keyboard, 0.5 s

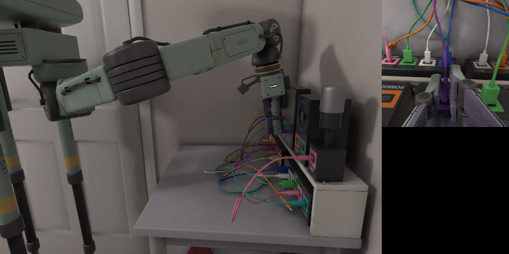R 228 185 646, 18 98 -2, 9 0 100, 10. Base. Camera 350, -1 26 97, 100 4 0

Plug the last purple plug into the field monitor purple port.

> a3 f2 w1 j1 x9
